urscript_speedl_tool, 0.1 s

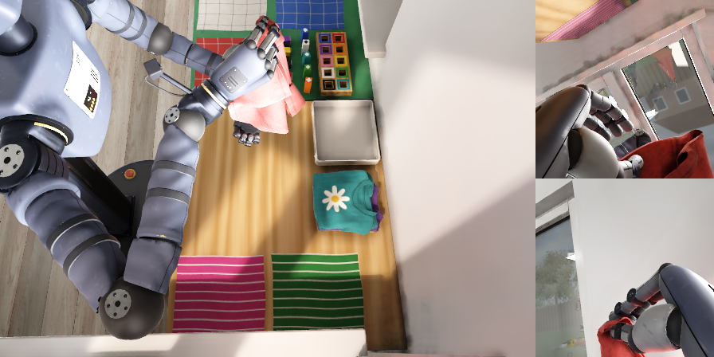R -1 595 524, 44 14 89, 63 -76 -19, 0, tips 14 38 126, 24 50 126, 5 51 126, -10 43 56, -22 42 51. L -21 992 541, 10 -79 -60, 20 -57 79, 30, tips 15 -25 124, 21 -69 125, 4 -72 125, -13 -73 122, -28 -75 109. Base. Camera 1985, 1 93 37, 100 -1 0

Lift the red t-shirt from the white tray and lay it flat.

speedl(in_tool([0.000, 0.000, 0.000, 0.00, 0.00, 0.00]), a=5) # right
rq_move(255) # right
set_thumb([0.000, 0.000, 0.000]) # right
set_index([0.000, 0.000, 0.000]) # right
set_middle([0.000, 0.000, 0.000]) # right
set_ring([0.000, 0.000, 0.000]) # right
set_little([0.000, 0.000, 0.000]) # right
speedl(in_tool([-0.001, 0.026, 0.065, 0.00, 0.00, 0.00]), a=5) # left
rq_move(159) # left
set_thumb([0.000, 0.000, 0.000]) # left
set_index([0.000, 0.000, 0.000]) # left
set_middle([0.000, 0.000, 0.000]) # left
set_ring([0.000, 0.000, 0.000]) # left
set_little([0.000, 0.000, 0.000]) # left
set_base([0.000, 0.000, 0.00])
